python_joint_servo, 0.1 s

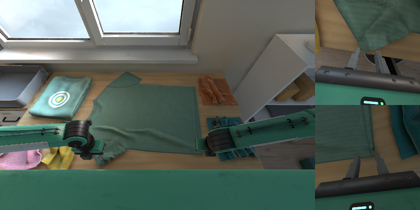R joints 72 54 -120 139 37 -73 101, 331 -216 821, 19 0 -98, -4 -100 0, 36. L joints 59 68 -101 138 57 -75 75, 293 277 827, -9 1 -100, -1 -100 -1, 36. Torso joints 681. Base. Head 0 54. Camera 126 0 1462, 58 0 -81, 0 -100 0
right.servo_j([1.260, 0.939, -2.089, 2.425, 0.637, -1.278, 1.764])
right.gripper.move(0.036)
left.servo_j([1.037, 1.187, -1.767, 2.401, 0.994, -1.310, 1.301])
left.gripper.move(0.036)
torso.move(0.681)
base.move(0.000, 0.000, 0.000)
head.move(0.000, 0.948)

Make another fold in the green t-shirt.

right.servo_j([1.157, 0.923, -2.125, 2.429, 0.377, -1.322, 1.885])
left.servo_j([0.959, 1.211, -1.812, 2.419, 0.802, -1.246, 1.363])
torso.move(0.680)
